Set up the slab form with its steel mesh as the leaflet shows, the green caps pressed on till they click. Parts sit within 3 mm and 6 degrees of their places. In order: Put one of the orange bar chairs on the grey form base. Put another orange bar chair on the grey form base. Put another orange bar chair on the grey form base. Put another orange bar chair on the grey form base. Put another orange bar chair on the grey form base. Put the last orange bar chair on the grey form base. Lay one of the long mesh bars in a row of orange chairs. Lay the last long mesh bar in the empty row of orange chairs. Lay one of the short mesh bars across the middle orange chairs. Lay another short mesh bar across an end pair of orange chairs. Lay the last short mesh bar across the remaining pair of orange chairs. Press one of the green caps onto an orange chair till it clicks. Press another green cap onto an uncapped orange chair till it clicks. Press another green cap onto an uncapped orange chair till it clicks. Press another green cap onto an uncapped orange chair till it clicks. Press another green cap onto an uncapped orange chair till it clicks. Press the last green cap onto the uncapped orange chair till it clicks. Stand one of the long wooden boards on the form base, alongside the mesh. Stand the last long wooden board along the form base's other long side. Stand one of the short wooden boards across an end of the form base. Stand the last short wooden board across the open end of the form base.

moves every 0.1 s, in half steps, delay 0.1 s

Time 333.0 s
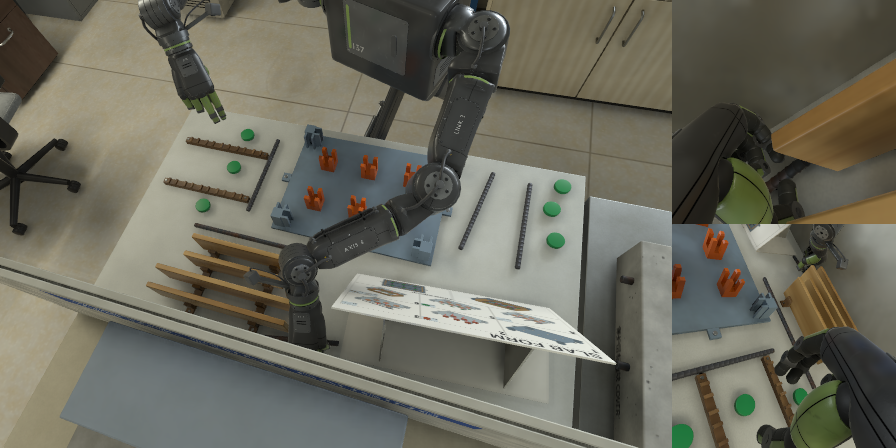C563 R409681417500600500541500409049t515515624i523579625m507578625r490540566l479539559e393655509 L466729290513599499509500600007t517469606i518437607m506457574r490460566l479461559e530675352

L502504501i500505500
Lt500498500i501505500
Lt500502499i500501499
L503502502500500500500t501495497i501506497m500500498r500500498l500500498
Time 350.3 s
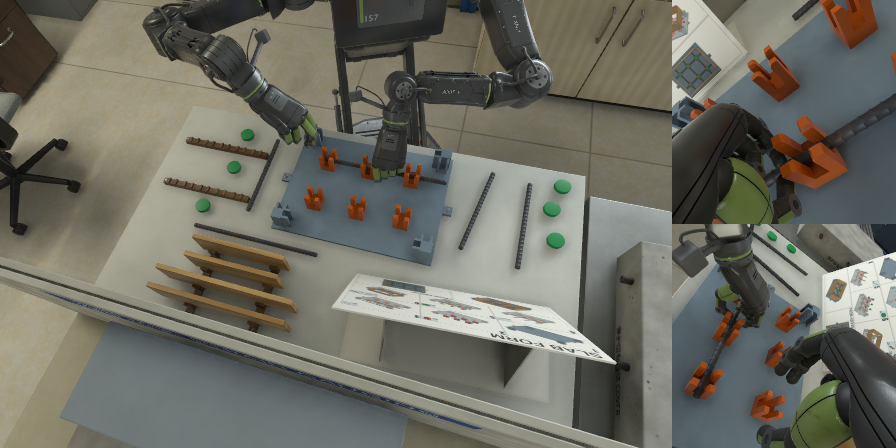C563 R460681393500600500591500458049t515515624i523579625m507578625r490540566l479539559e387655452 L508724395500600501526499597000t518464605i519444608m506455563r490457556l478458551e591687427

L504496501500500497500t500502500i500498500
L509496501499500492500t501504500i500496499
L518496499494502481500t500506500i499492499m500501503r500501502l500501501e492478487
L525496496491502471500t500507501i499492499m500501506r500501504l500500503
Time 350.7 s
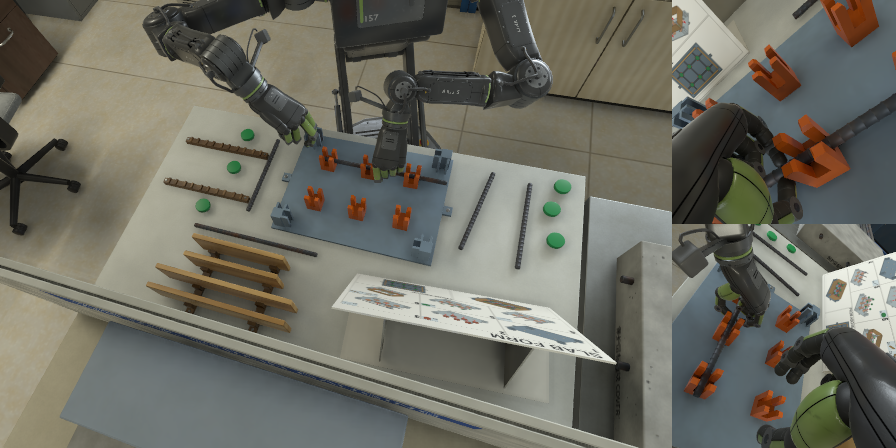C563 R459681393500600500591500458049t515515624i523579625m507578625r490540566l479539559e387655452 L509724395503600500526499597004t518467606i518441608m506455563r490457556l478458551e590686427

L528496496492502467500t499502500i499495500l500501504
L527498497492502470500t499495500i500504501m500501509r500502508l501502507
L518498499492500480500i501504501
L510498500497500490500t500495500i500505500r500501505
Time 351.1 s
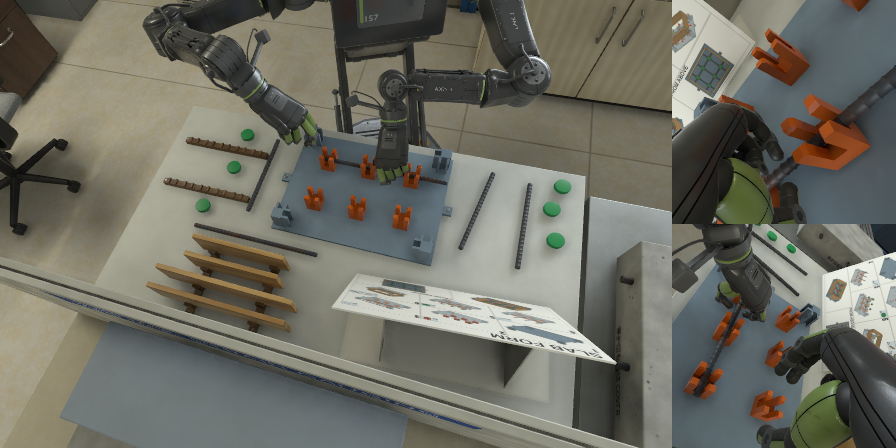C563 R460681393500600500591500458049t515515624i523579625m507578625r490540566l479539559e387655452 L515724393524597494527499596011t517471607i517435608m506456570r490459561l478460556e587681424

Li501506500
hold
Lt500499500i500501500
L503498502498500499500t500501499i500502499
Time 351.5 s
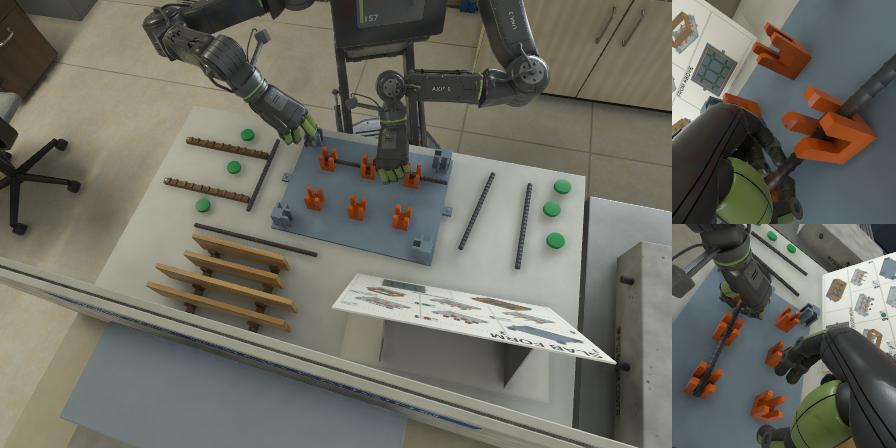C563 R460681393500600500591500458049t515515624i523579625m507578625r490540566l479539559e387655452 L516724393529596493527499596002t517467607i518441609m506457574r490460566l479461559e587680423

Lt501497497i501505497m500500498r500500498l500500499
L500498503500500500500t501494496i502509495m500500497r500500497l501500497
L492498504t501493496i502509495m500500497
L483498507t501492497i502509496m500500497r500500497l501499497
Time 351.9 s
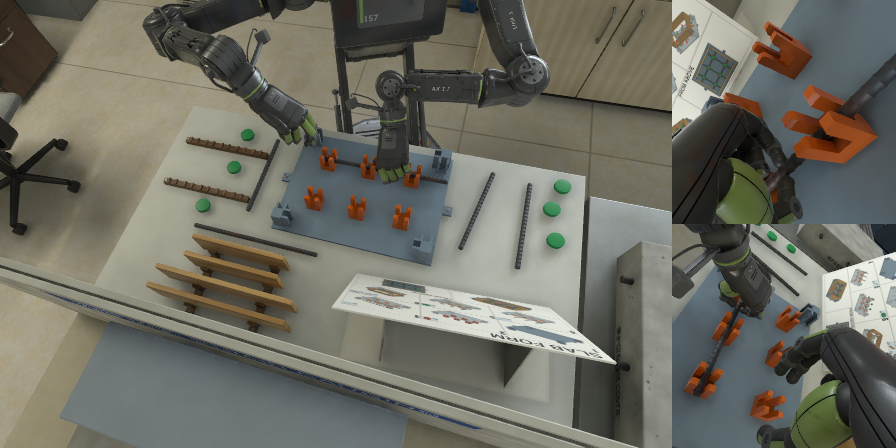C563 R460681393500600500591500458049t515515624i523579625m507578625r490540566l479539559e387655452 L517724393529595492527499596001t518466605i519443608m507457572r490460565l479461558e587680423

L476496510i501509496m500500497r500500497
L474498508m500500497l500500498
L477498508t501492496i501509495m500500497r500500497l500500498
L484498508m500500497l500500498
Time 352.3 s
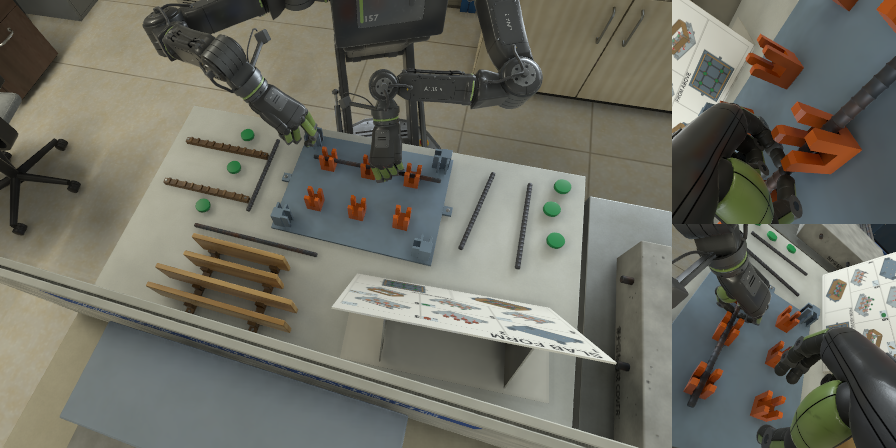C563 R460681393500600500591500458049t515515624i523579625m507578625r490540566l479539559e387655452 L512724394529595493527499596001t518466606i518444608m507457569r490460561l479460555e582681422

L491498506
Lm500500497r500499498l500499498
hold
hold
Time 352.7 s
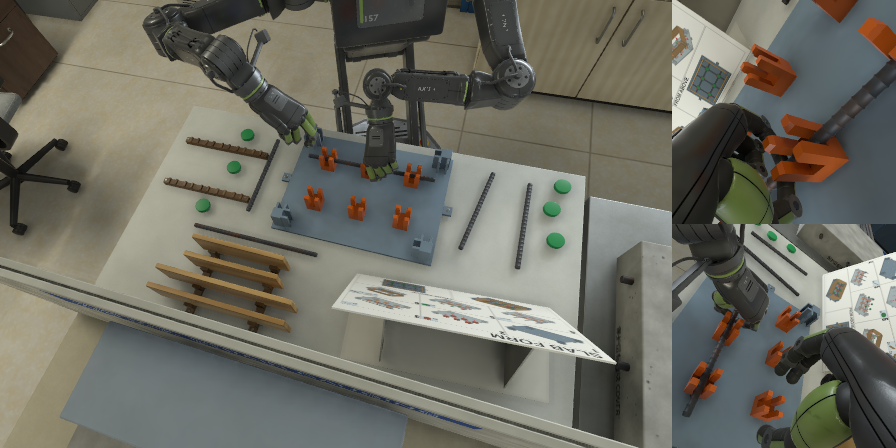C563 R460681393500600500591500458049t515515624i523579625m507578625r490540566l479539559e387655452 L509723395529595493527499596000t518465605i520443608m507457565r490460558l478459553e579681422

Lt500496498i500505497
L502496501t500501500i500501500m500500501r500501501l500501501
Lt500502500i500498500
Lt500504500i500496500
Lt499508500i499491499m500500503r500500502l500500502
Lt499508501m500500506r500500503l500500503
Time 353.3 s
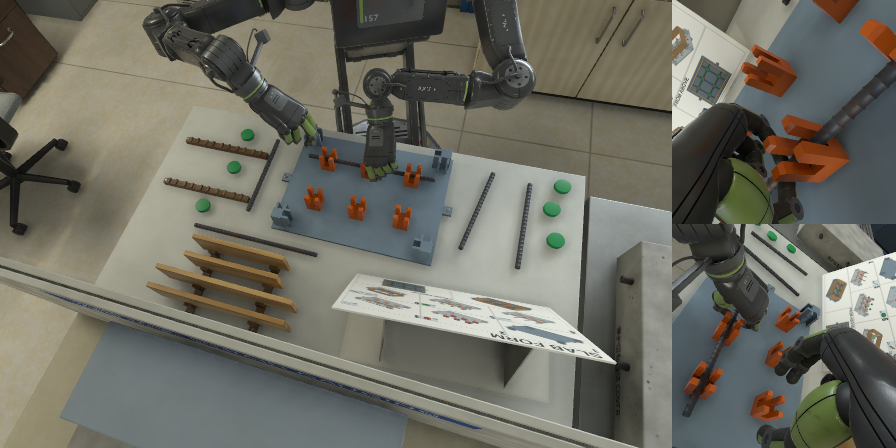C563 R460681393500600500591500458049t515515624i523579625m507578625r490540566l479539559e387655452 L509723395529595493527499596004t518468606i520441608m507457565r490460559l478460553e579681422

Lt499502501i498495500m500500506r500500503
R502498501500502500500t500506500i500494500m499494500 L503494502t500499500m500500506l500500503
R496496495498514499500t500512500i500488500m499488500 L503478502i499500500r500500502
R488496489496528495500t500512500i500488500m500489500 L502456501t500499500r500500502e497476490
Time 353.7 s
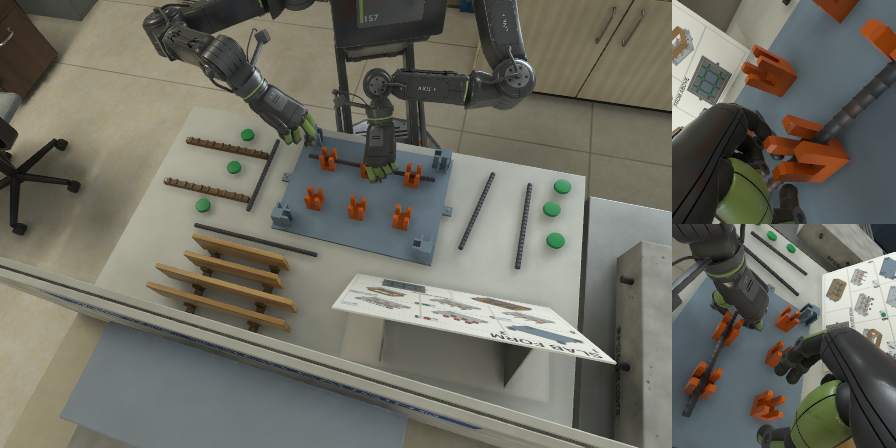C563 R460681393500600500591500458047t515516624i523578625m507577625r490540566l479539559e387655452 L510723395529595493527499596013t517473607i518433608m507457572r490460562l478460556e580681422

R482496480496536492500t500511500m500490500 L502430501500504503500r500500502l501500502e501462488
R477496474496536495500t500504500i500494500m500495500 L505410504502510504500r500500502e516438485
R473494463495536496500t500504500 L519398504501516506500m500500501r500500502e536404484
R467494457495536496500t500503499i500497499m500499499 L538396505503518507500l500501501e561404495
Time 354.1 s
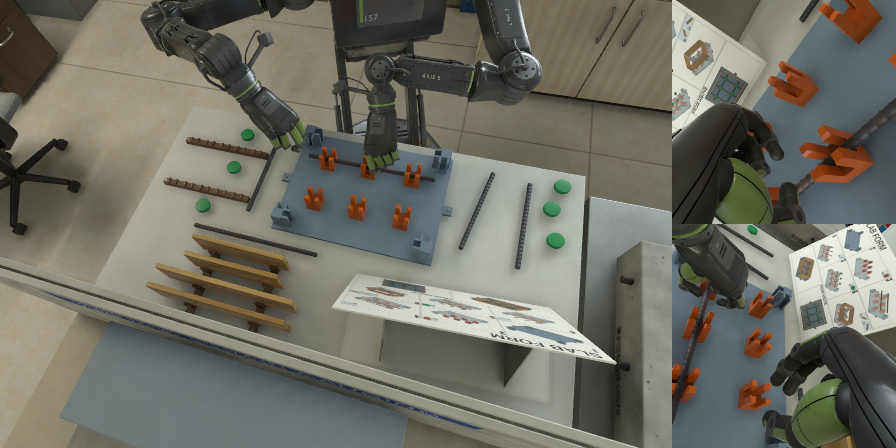C563 R456680389504600497578495438021t515529625i524565626m506564625r490540566l479539559e386654456 L510710394527596492531499595012t517472607i518434608m507457574r490460564l479460559e581672420

R465494453494536495500t500500499i500499500m500501500 L559404511504520508500r500499501e585434512
R462496450494536495500t500501500m500500501 L577416514506522509500e598462529
R462498450494536495500m500500501 L591436514506522509500e609480544
R460500449492536497500 L601450514506522509500
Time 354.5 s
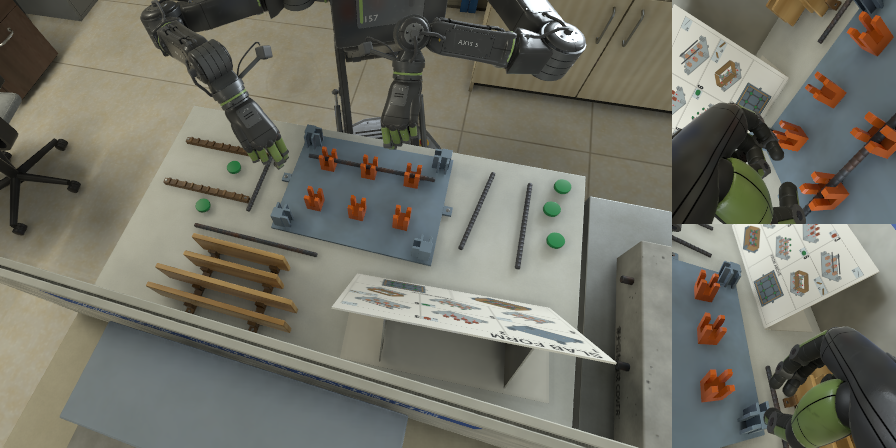C563 R448680378506600492559490420018t515530624i524563625m506564625r490540566l479539559e385654457 L521690396520598491544499590012t517472607i518434608m507457574r490460566l478461560e598657422

R462508450494534498500 L607466516506522509500e615514573
R462510450494534498500 L610474518504522508500e607522585
R462516453493536500500 L613484518505522506500e598514596
R464522454491536499500 L614490516507522507500
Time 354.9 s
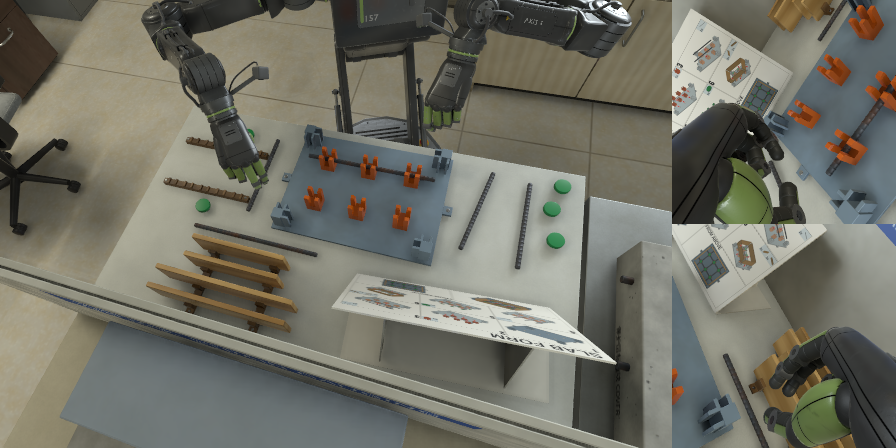C563 R439682366506599487536485408017t515531624i524563626m506563626r490540566l479539559e386655456 L543682399512599492559499581012t517472607i518434608m507457574r490460566l478461560e622659437

R469530458491536499500 L614496516507520507500
R471540462493536500500 L613500518508522506500
R476548468492536501500 L611500517506522505500
R480556476492536501500 L605502515505522506500
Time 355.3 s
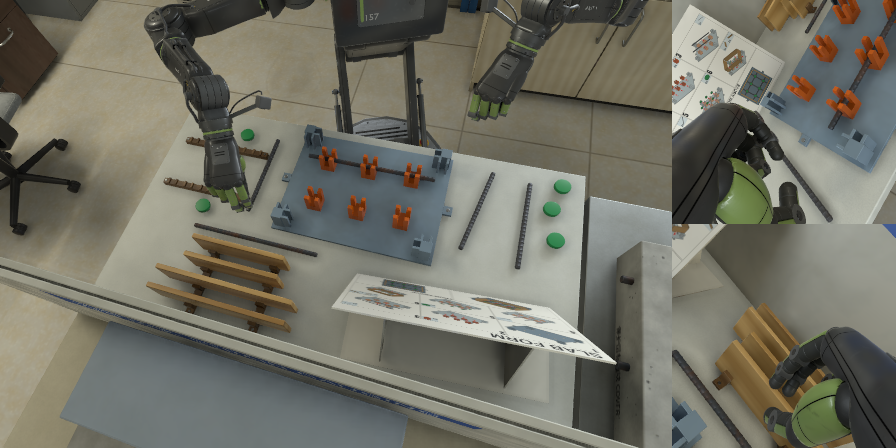C563 R431688357502598480510480403017t515531624i524563626m506563626r490540566l479539559e387657454 L566681403506600496571499570012t517472607i518434608m507457574r490460566l478461560e640660461

R486560485492536501500 L588502512508522506500
R490562490492536501500 L566502511508522506500
R495564494493532500500 L535502506
R498566499494526501500
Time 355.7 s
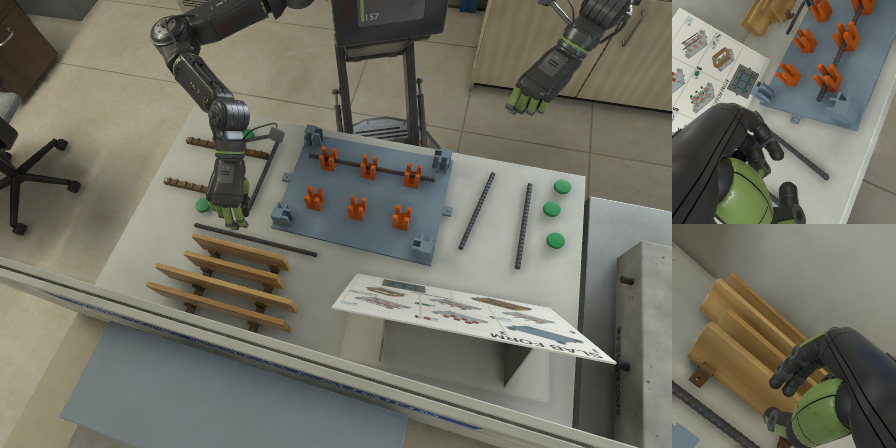C563 R428701352496597475484475405017t515531624i524563626m506563626r490540566l479539559e389662451 L585681405500600500581500558012t517472607i518434608m507457574r490460566l478461560e645659475

R499560502 L499498502
R500550503
R498526503
hold
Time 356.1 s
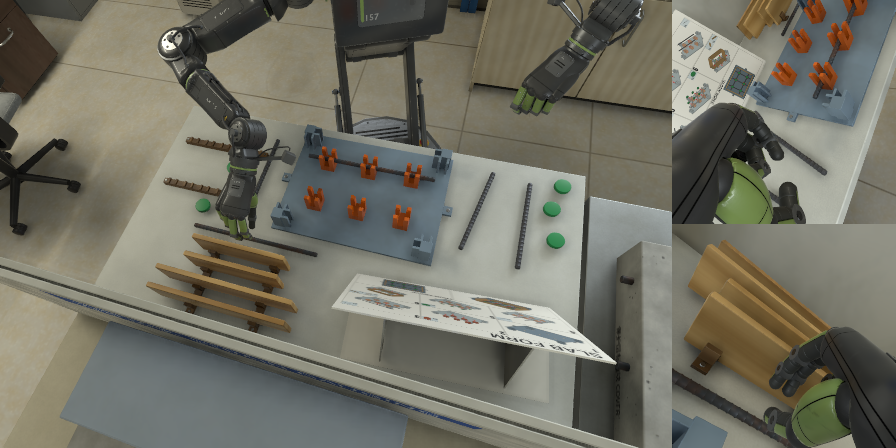C563 R427715352492596473474472408017t515531624i524563626m506563626r490540566l479539559e391667449 L586682405500600501582500557012t517472607i518434608m507457574r490460566l478461560e645659476

R500498503500502500500
R502498501
hold
hold
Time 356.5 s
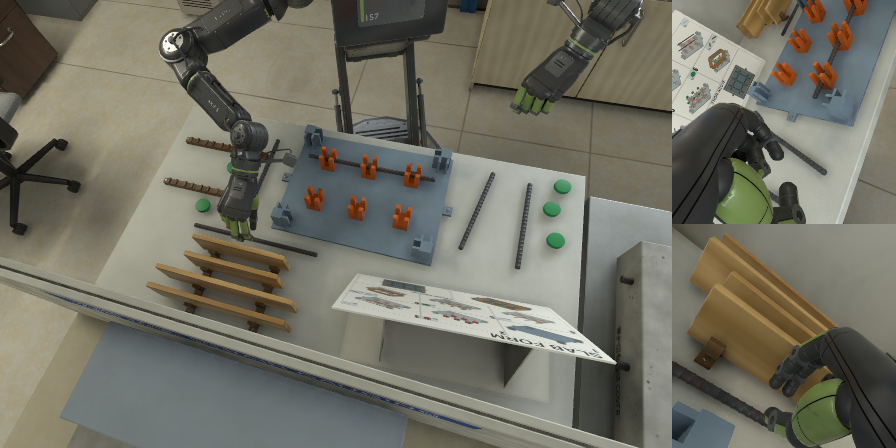C563 R427716352492596474473472408017t515531624i524563626m506563626r490540566l479539559e391668448 L586682405500600501582500557012t517472607i518434608m507457574r490460566l478461560e645659476

L500498503500502500500
R498496503
R496496502 L500498503500500500500
hold
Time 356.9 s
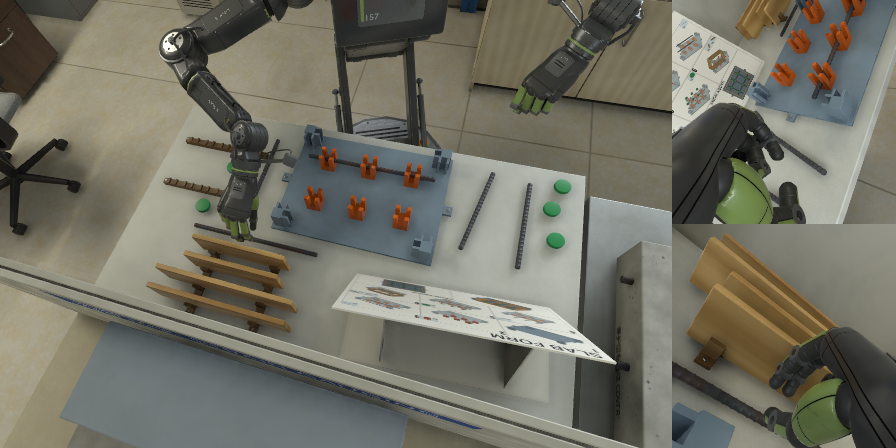C563 R427716352492596474473472408017t515531624i524563626m506563626r490540566l479539559e391668449 L586682405500600501583500556012t517472607i518434608m507457574r490460566l478461560e645659476

hold
hold
R500512503
R500528503
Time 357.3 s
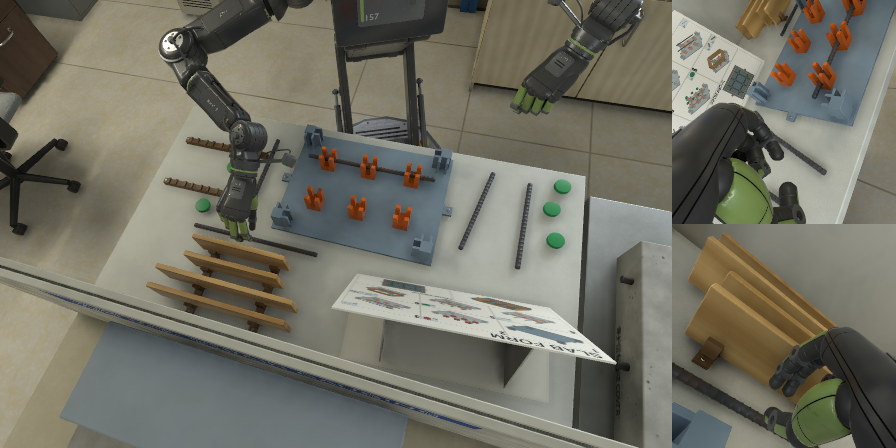C563 R427716352492596473473472408017t515531624i524563626m506563626r490540566l479539559e391668449 L586682405500600501582499557012t517472607i518434608m507457574r490460566l478461560e645659476

R500534503500498500500
R500530503
R499522502
R500516503
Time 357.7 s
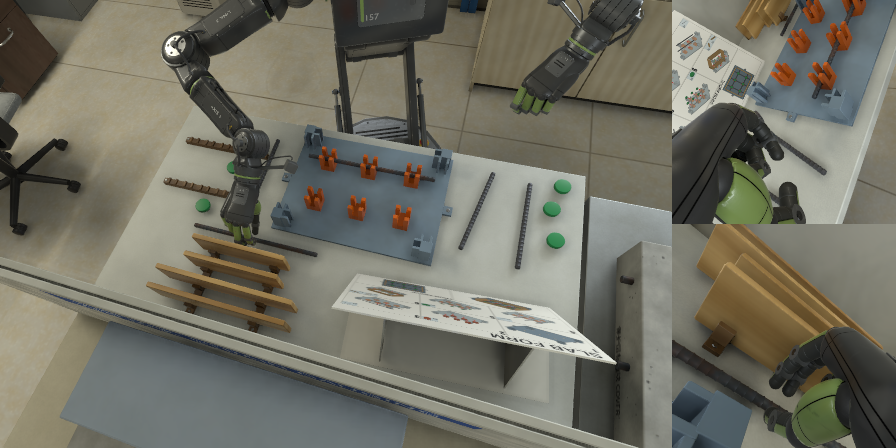C563 R427723352492596474474472407017t515531624i524563626m506563626r490540566l479539559e391670449 L586682405500600501582499557012t517472607i518434608m507457574r490460566l478461560e645659476

R503506507503500500500
R503502510510500497500t500499500
R504502515512500497500e498488496
R503500520514500495500
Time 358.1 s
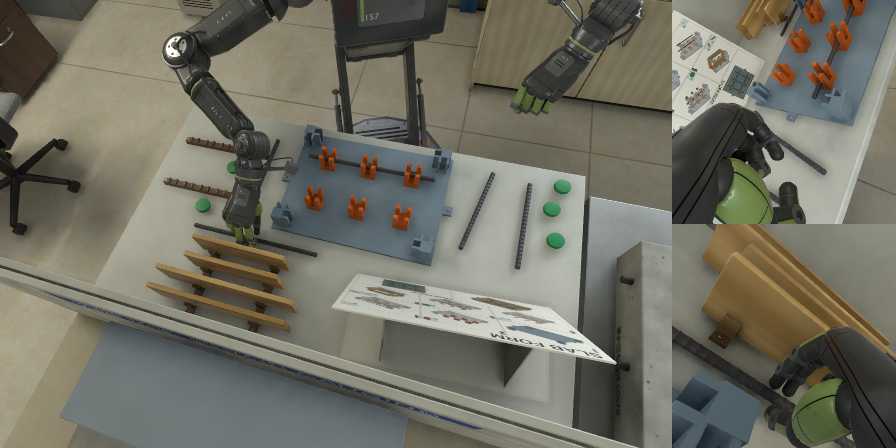C563 R427725353494597478473477406015t515533624i524563626m506563626r490540566l479539559e392670448 L586682406500600501582499557012t517472607i518434608m507457574r490460566l478461560e645659476

R504500522512500497500t500496501
R505502521511500498500t500498500
R503504517508500499500m500498499
R502504511t500501500i500498499
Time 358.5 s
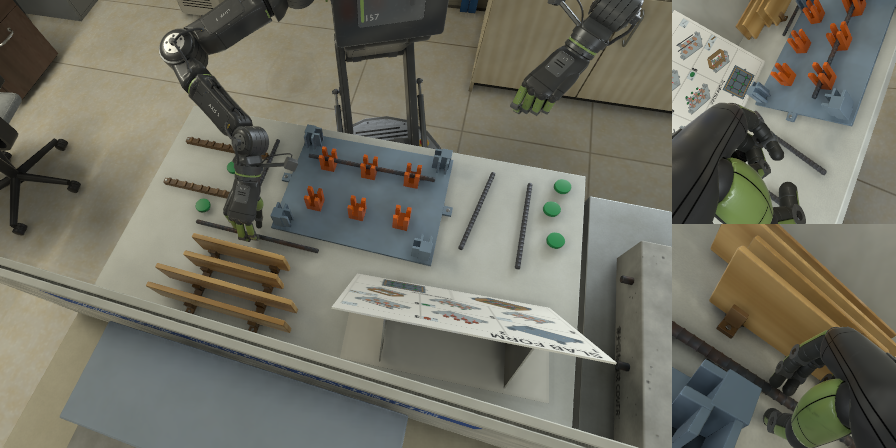C563 R428724357496599485473484405019t515530624i524564626m506564626r490540566l479539559e391668448 L587682406500600501582500557012t517472607i518434608m507457574r490460566l478461560e645659475

R501494506
R500478503
R502454501504500501500m500498500
R500436503508500503500m500500501
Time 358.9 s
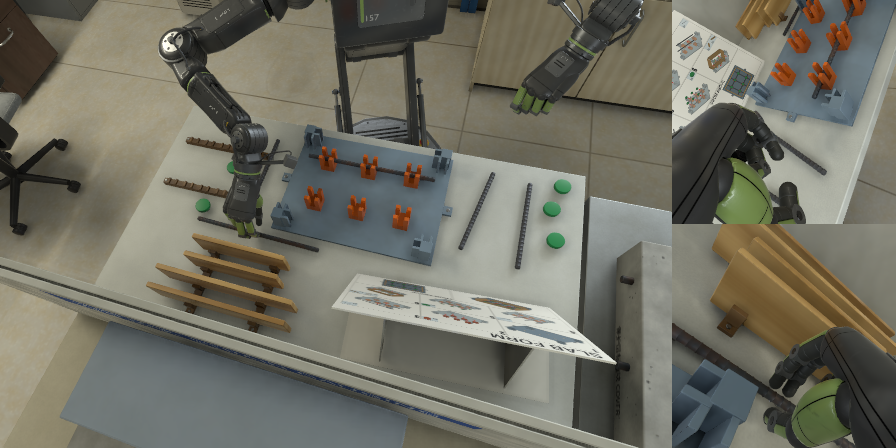C563 R429722358496599487473486405017t515531624i524562625m506562625r490540566l479539559e391667449 L586682405500600501582499557012t517472607i518434608m507457574r490460566l478461560e645659475

R503436512511500505500i500501500
R508446523511502505500m500501500
R511468533511502505500
R510488534511500505500
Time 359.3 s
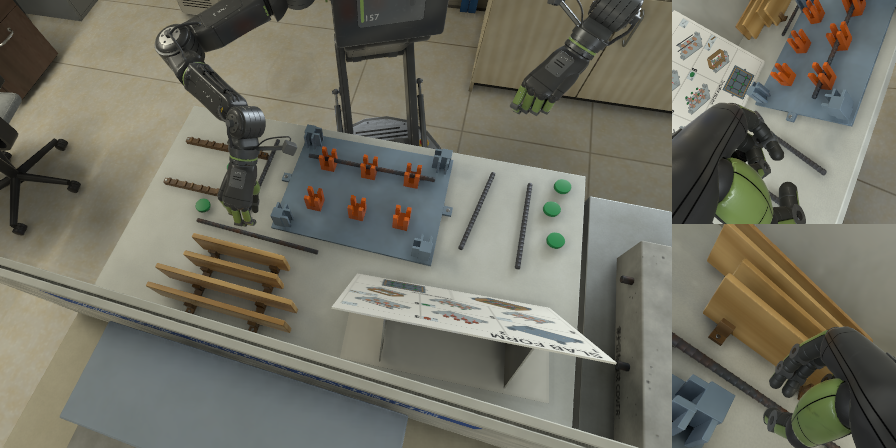C563 R430710361493600494472492404017t515531624i524563625m506563625r490540566l479539559e391664447 L586682405500600501582499557012t517472607i518434608m507457574r490460566l478461560e645659475

R505496524508500503500
hold
R499498502
hold
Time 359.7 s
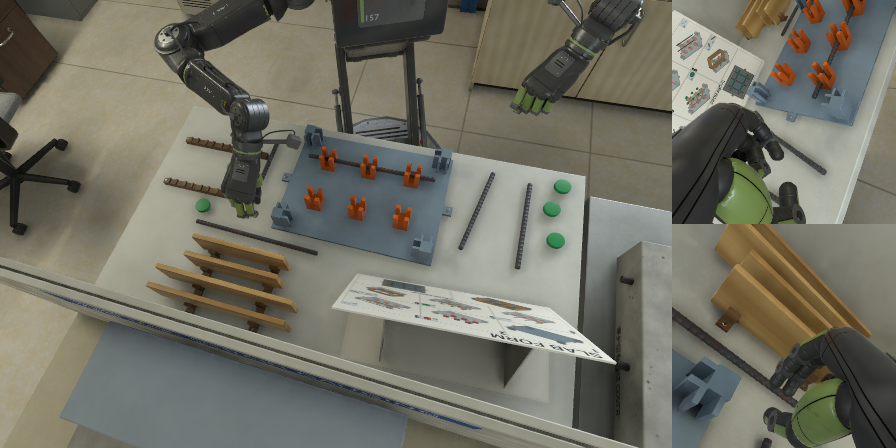C563 R431709365491600499472496404017t515531624i524563625m506563625r490540566l479539559e391663447 L586682405500600501582499557012t517472607i518434608m507457574r490460566l478461560e645659475

hold
hold
hold
R497496488496500499500
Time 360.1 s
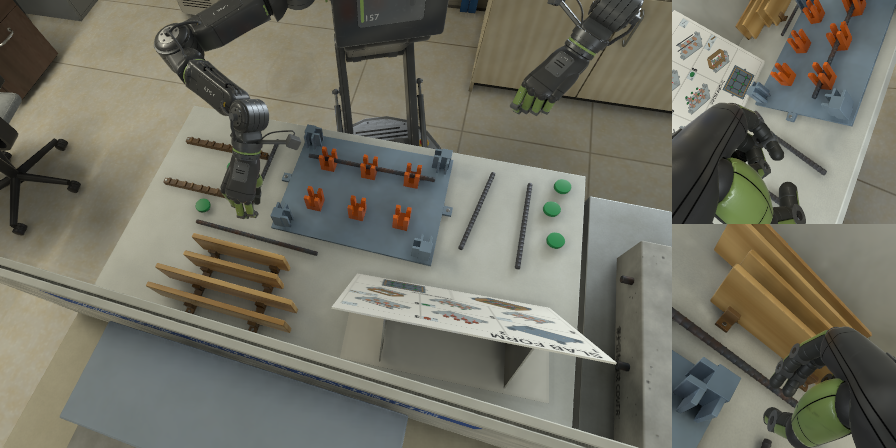C563 R431709365491600499472496404017t515531624i524563625m506563625r490540566l479539559e391663447 L586682405500600501582499557012t517472607i518434608m507457574r490460566l478461560e645659475

R491496471491500496500
R487506456489502495500
R485522452488502496500
R489544465488502496500
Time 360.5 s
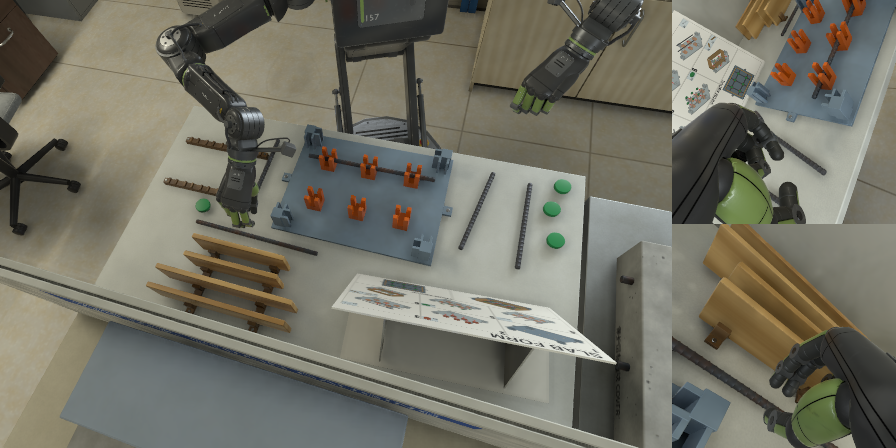C563 R429710357493600493471491405017t515531624i524563625m506563625r490540566l479539559e391664446 L586682405500600501582499557012t517472607i518434608m507457574r490460566l478461560e645659475

R492560480488500496500e503514500
R497558493492500497500
R498544499
R500528503
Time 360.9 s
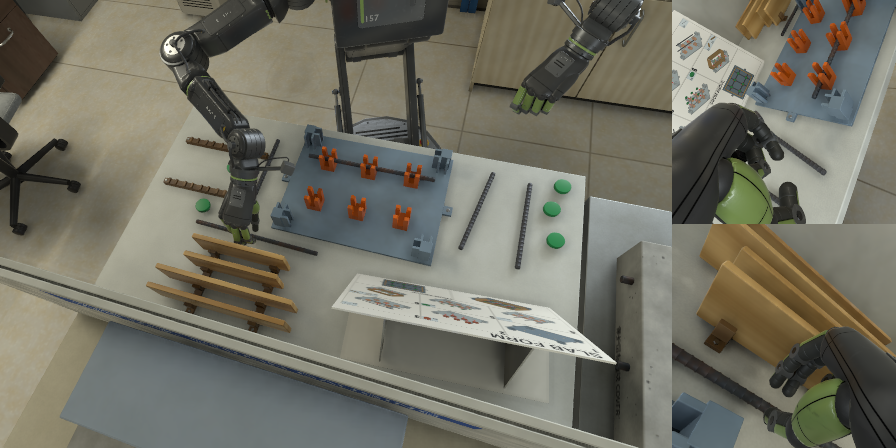C563 R427722353496599487471486405017t515531624i524563625m506563625r490540566l479539559e392667445 L586682405500600501582499557012t517472607i518434608m507457574r490460566l478461560e645659475

R500516503
hold
hold
Rt500505500i500496500m500495500
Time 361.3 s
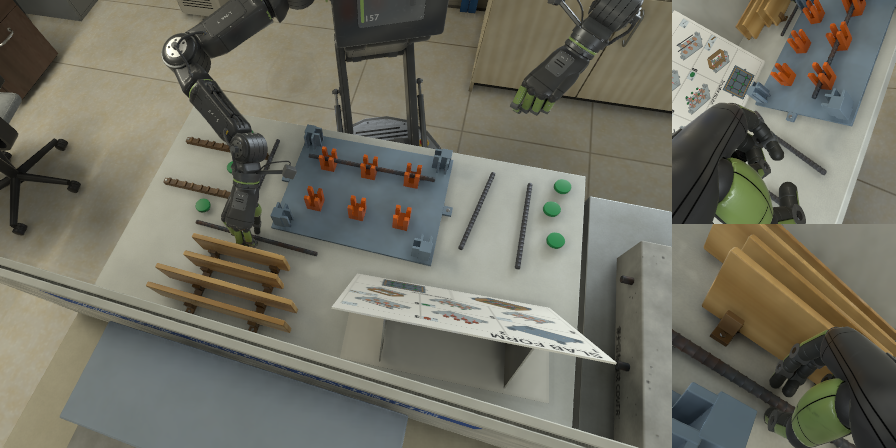C563 R427725353496599486471486405017t515531624i524563625m506563625r490540566l479539559e393669445 L587682406500600501582500557012t517472607i518434608m507457574r490460566l478461560e645659475

hold
R499504502t500505500m500495500
Rt500505500i500496500m500501500
Rt500499500i500496500
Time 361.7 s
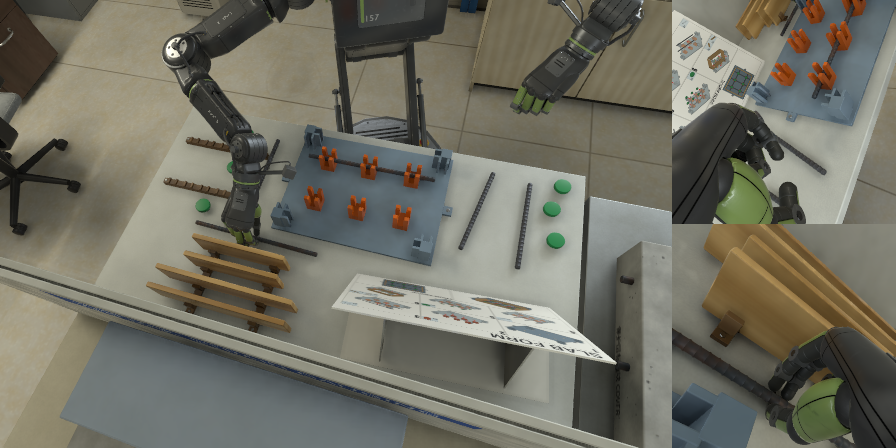C563 R427725353496599486471486405009t515535625i524560625m506559626r490540566l479539559e393669445 L586682406500600501582499557012t517472607i518434608m507457574r490460566l478461560e645659475

Rt500502499i500501500m500498499
Rt501507498i499498499m500495499r500500499l500500499
Rt501508498r500500498l501501498
Ri499497499m500496499r500500497
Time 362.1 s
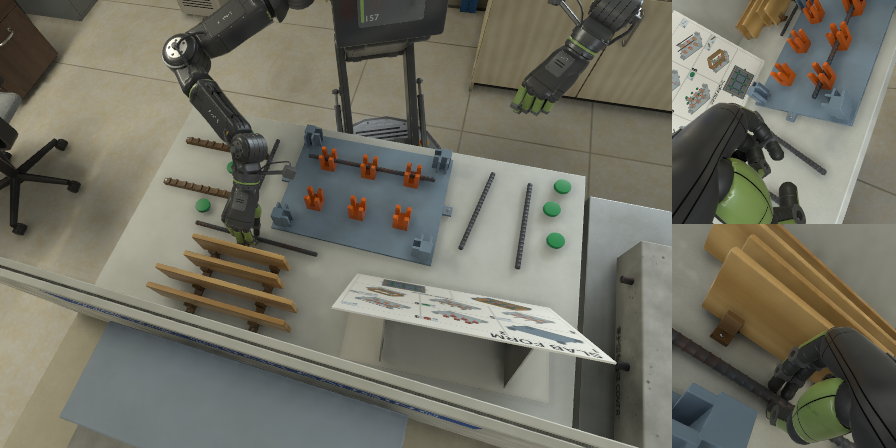C563 R427725353496599486471485405008t515536624i524559625m506559626r490540565l478539559e393669445 L586682406500600501582499557012t517472607i518434608m507457574r490460566l478461560e645659475

Rl501501498
Rr500501498l500500498
R501502506m499495498r500501498l500500498
R501502508503500500500
R502502514504498498500
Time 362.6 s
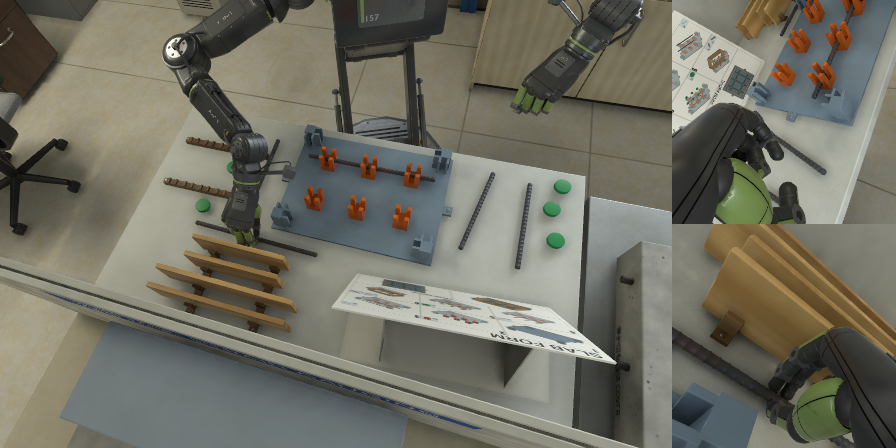C563 R428725353496599486471485405007t515537624i523559625m507559626r490541562l479540556e393669445 L586682406500600501582499557012t517472607i518434608m507457574r490460566l478461560e645659475

R503502517507498497500
R503502520507498497500
R504502518506498499500
R502504514
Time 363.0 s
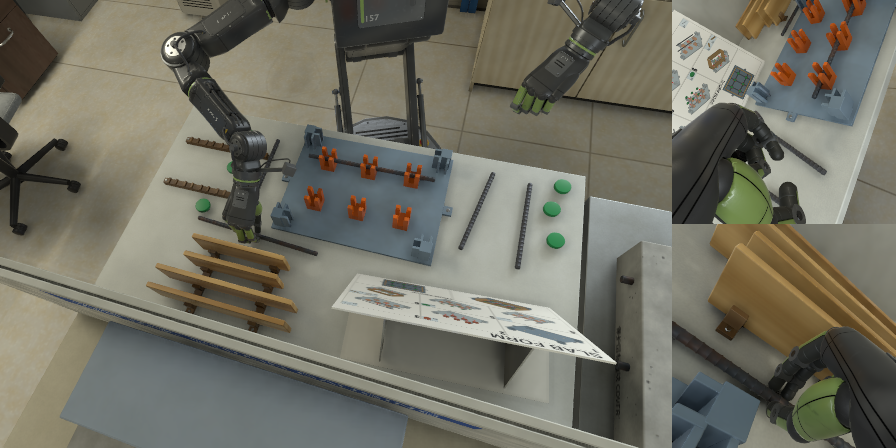C563 R428725355497599489472489405007t515537624i523560625m506559626r490541561l479540555e392668446 L586682405500600501582499557012t517472607i518434608m507457574r490460566l478461560e645659475

R500502510t500504499m500497499
R500502507503500500500t500501500i500499500m500499500
R500500507t500499500i500501500m500501500
Rt500497500i500503500m500503500
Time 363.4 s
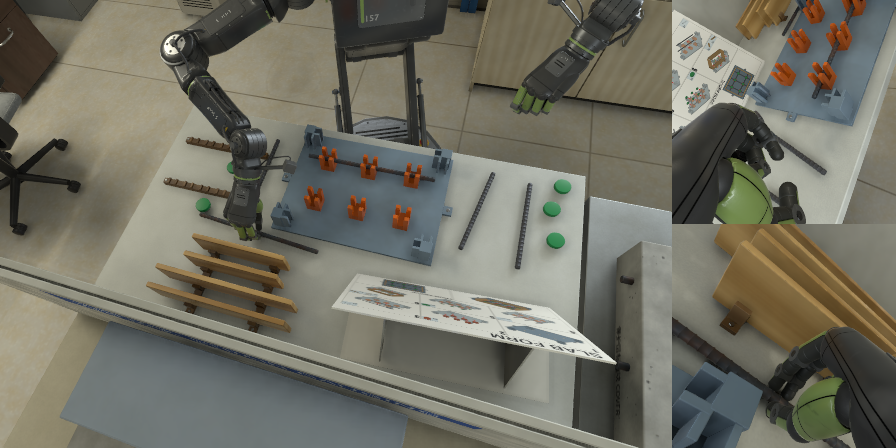C563 R429725357497599490472490404008t515537624i523560625m506559626r490541561l479540555e392668447 L586682405500600501582499557012t517472607i518434608m507457574r490460566l478461560e645659475

R499498504t500495500i500505500m500505500
R500486503t500494500i500505500m500505500r500500502l500500502
R500470503t500493500i500502500m500503500l500499502
R500452503500500503500t500497500i500499500l500499503
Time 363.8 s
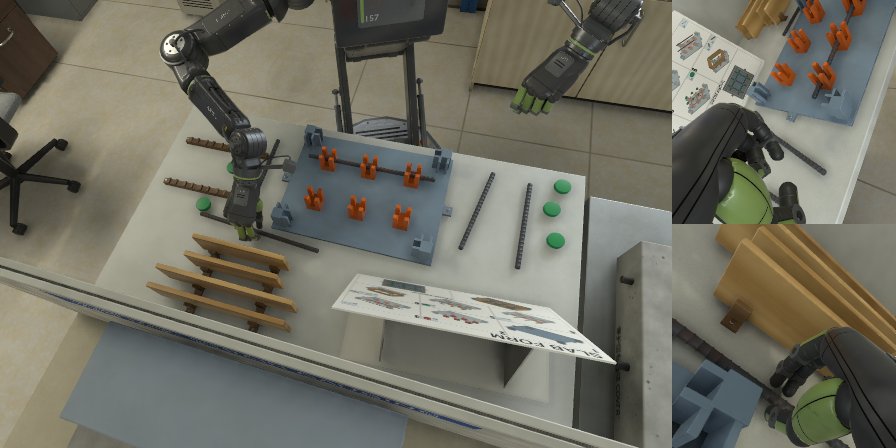C563 R429724357497600491472491404017t515532624i524565626m506564626r490541562l479540556e392668447 L586682405500600501582499557012t517472607i518434608m507457574r490460566l478461560e645659475

R501442506504500505500m500499500r500500502l500500502
R504440515508500506500
R508446526508500506500r500500502l500500501
R510466534507500507500
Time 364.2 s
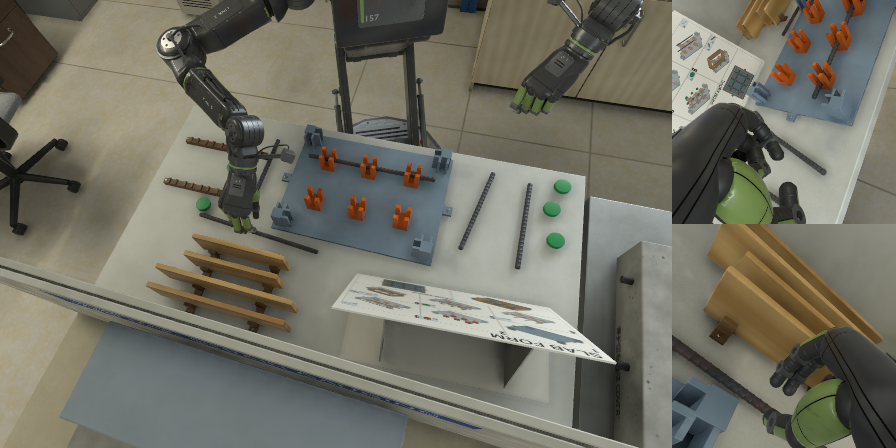C563 R429714359495600494472493404020t515529624i524564626m506564626r490541564l478539559e391665447 L586682405500600501582499557012t517472607i518434608m507457574r490460566l478461560e645659475

R509488536507500507500r500499501
R505496524
hold
hold
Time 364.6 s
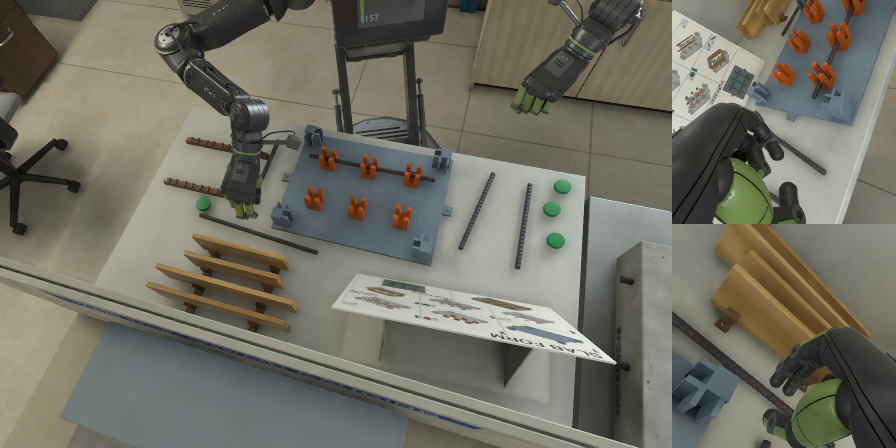C563 R431709365490600498473496404020t515529624i524564626m506564626r490540566l478539559e391663447 L586682406500600501582499557012t517472607i518434608m507457574r490460566l478461560e645659475

hold
hold
hold
Rt500496501i500506501m500497497
Rt499483502i498520502m499485485
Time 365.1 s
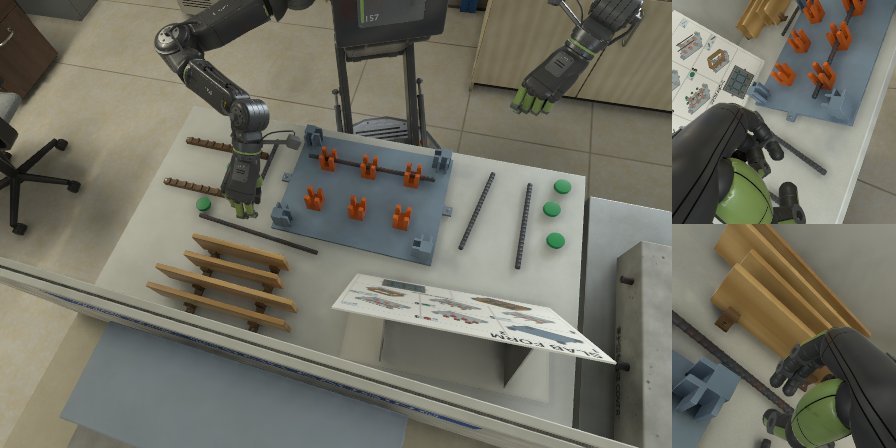C563 R430709365490600498473496404020t515529624i524564626m506564626r490540566l478539559e391663447 L586682405500600501582499557012t517472607i518434608m507457574r490460566l478461560e645659475

Rt499469501i497533501m499481468
Rt500465498i494533497m500484459
Rt501474496i494521495m501494469
Ri495509497m501498484
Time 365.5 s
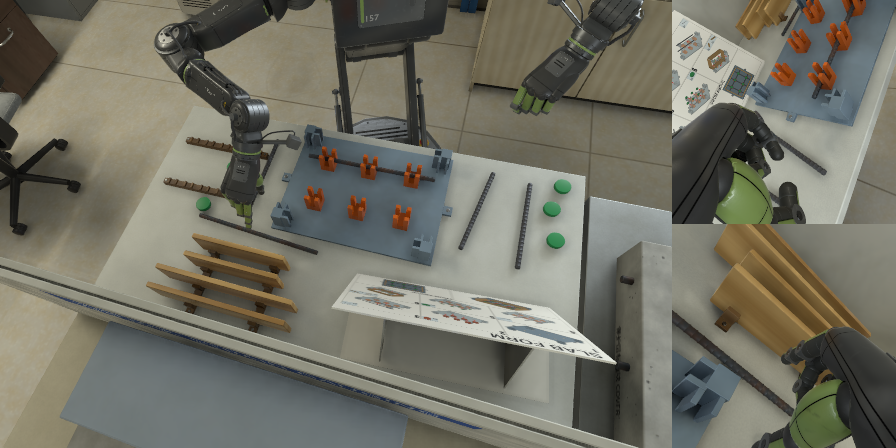C563 R430709365490600498473496404060t515496625i519599626m505543587r490540566l478539559e391663447 L586682405500600501582499557012t517472607i518434608m507457574r490460566l478461560e645659475

Rm501499494
Rm500501496
Rm500501497
hold
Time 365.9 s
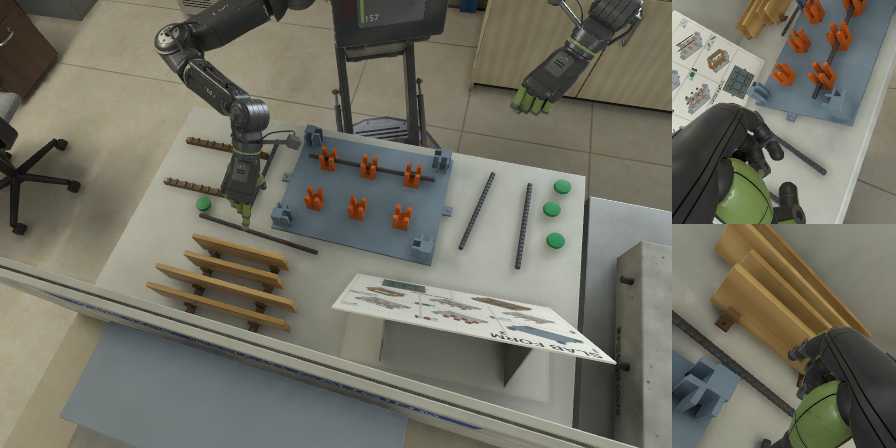C563 R431709365490600498473496404071t515488623i516605624m506543575r490540566l478539559e391663447 L586682405500600501582499557012t517472607i518434608m507457574r490460566l478461560e645659475

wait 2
R497498518502502501500t500504502i500498501
R493496534503504502500t500516501i500488501
R487496552503504502500t500517498
R485500555503504502500t500513496i500487497
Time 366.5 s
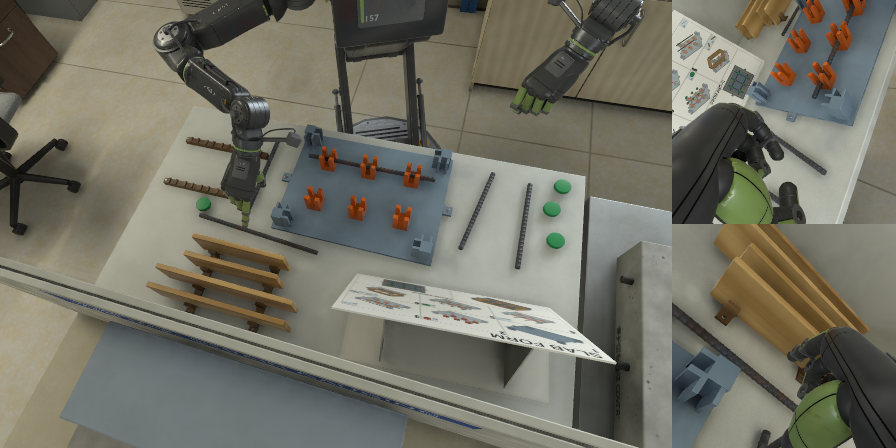C563 R430709368489599500471497404064t515493624i515601625m506543575r490540566l478539559e390663449 L586682405500600501582499557012t517472607i518434608m507457574r490460566l478461560e645659475

R489512512502504504500t500509491i500488488
R496524455502504504500t500511485i500486483
R501534424505504504500t501512487i501490486e535518439
R502538422505504504500t501511491i501490493
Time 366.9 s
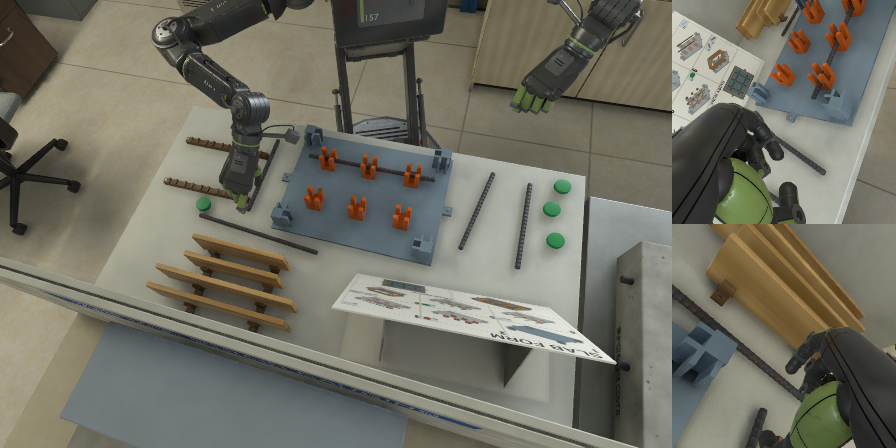C563 R427712370487599502469498405036t516511615i516581614m506543575r490540566l478539559e389663450 L586681406500600501582500557012t517472607i518434608m507457574r490460566l478461560e645659475

R502536442502504504500t501510497i501490499
R501534468500504503500t500505499i500495500
R498520489i501495500
Rt500499500
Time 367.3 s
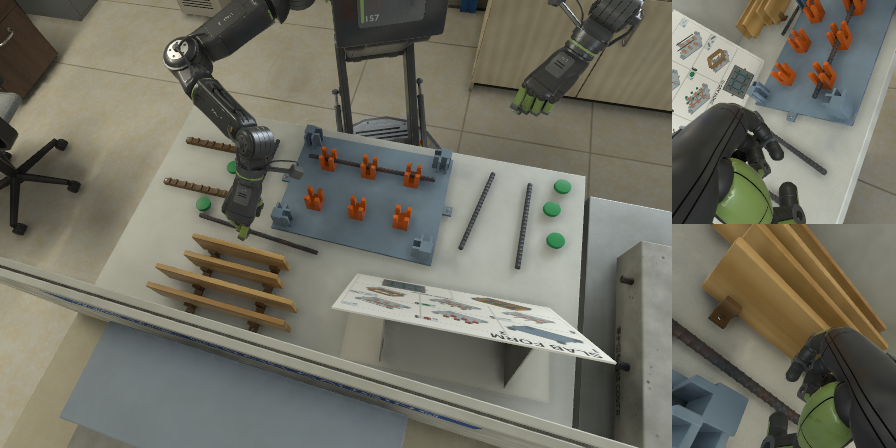C563 R428720358485599505466500406018t517524606i517569608m506543575r490540566l478539559e396667440 L586682405500600501582499557012t517472607i518434608m507457574r490460566l478461560e645659475

Rt500499500
Rt501503500i500499500
Rt500501500
Rt500502499i500497499m500500499r500500499
